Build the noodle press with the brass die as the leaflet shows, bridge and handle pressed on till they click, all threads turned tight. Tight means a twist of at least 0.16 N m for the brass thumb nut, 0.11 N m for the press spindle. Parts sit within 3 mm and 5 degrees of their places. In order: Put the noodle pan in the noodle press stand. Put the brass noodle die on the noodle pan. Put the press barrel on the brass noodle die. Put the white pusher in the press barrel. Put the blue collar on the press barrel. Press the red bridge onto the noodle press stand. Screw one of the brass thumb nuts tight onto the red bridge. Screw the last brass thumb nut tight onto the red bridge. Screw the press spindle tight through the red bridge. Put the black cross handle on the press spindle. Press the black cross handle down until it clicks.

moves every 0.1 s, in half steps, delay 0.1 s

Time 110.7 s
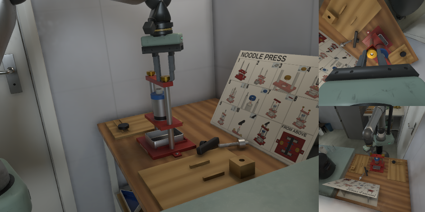C517 R502545446500600500406500535029e415473424

R502502501499546502500
hold
hold
R502502501500512500500
R502502501500524500500
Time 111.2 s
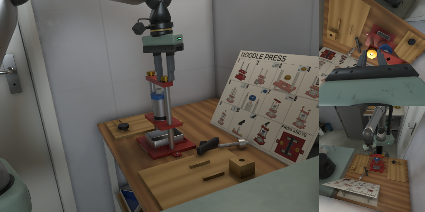C517 R502545446500600500421500561029e415473426

R502502501500528500500
R502502501500526500500
R502502501500516500500
hold
hold
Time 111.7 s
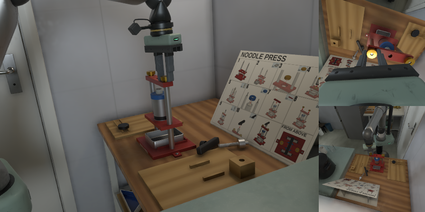C517 R502545446500600500434500575029e415473427

R502502501500502500524
hold
hold
hold
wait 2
R498500499500498500460
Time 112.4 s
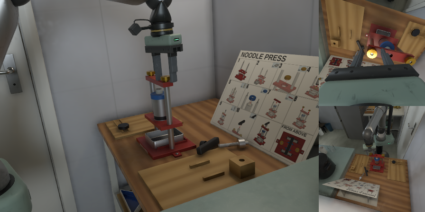C517 R503546446500600500435500576053e415473427

R498500499500498500460
R500500500500500500460
R500500500500500500490
R500500500500506500490
R500500500500516500490
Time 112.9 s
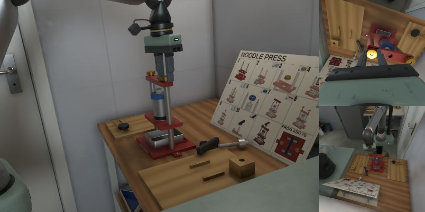C517 R502546446500600500434500575029e415473427

R500500500500524500500
R500500500500526500500
R500500500500520500500
R500500500500510500500
hold
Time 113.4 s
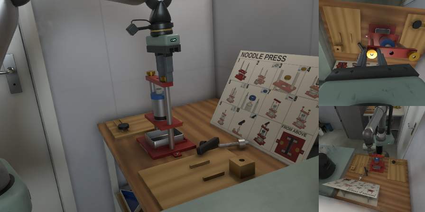C517 R502546446500600500449500586028e415473428

R500500500500502500500
hold
R500500500500510500500
R500500500500528500500
R500500500500530500500
hold
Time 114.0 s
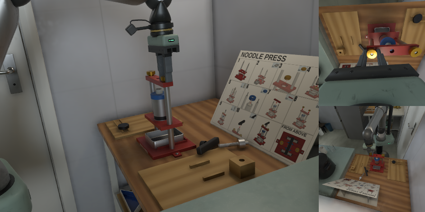C517 R502546446500600500461500592027e415474428

hold
hold
R500500500500500500526
hold
hold
hold
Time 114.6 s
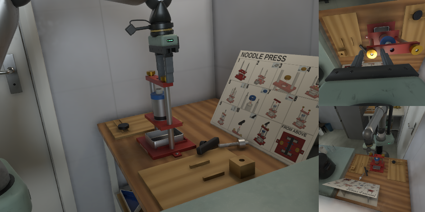C517 R502546446500600500464500593053e415474429

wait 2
R506476500500496500500
R516454501501486498500
R546466501499454496500
R577492498500422494503
R589518498498408493500
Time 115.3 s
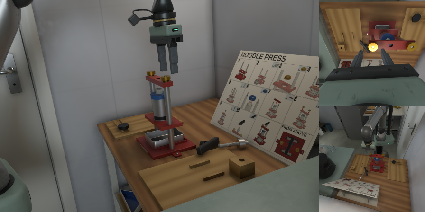C517 R507539446502600500448501586053e418475428

R583530496497402491500
R575548495495400490500e556536483
R564564492493402489500
R556576491491402489500
R553584492491402489500
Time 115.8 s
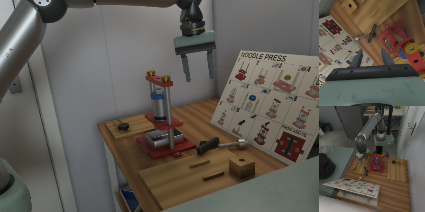C517 R529549445509600501401509510056e435486426

R551586492489402488500
R549586491485402487500
R547586490485402489500
R549588491483402488500
R549584491481406487500
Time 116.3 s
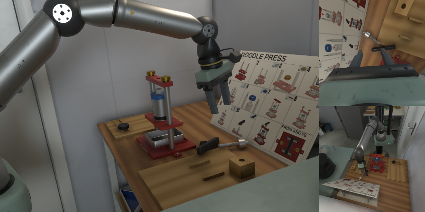C517 R543573443518598502436513424056e446496422

R544576494480412489500
R534560492486432491500
R523540495490454492500
R511518497493478496500
R503506503498494499500
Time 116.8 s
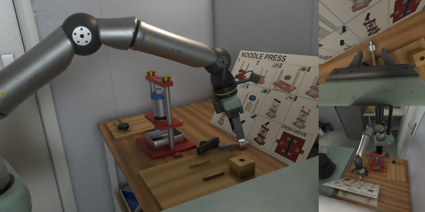C517 R554591441526597503503503400056e455507418

hold
hold
hold
R504520501500496500500
R508542503500494500500
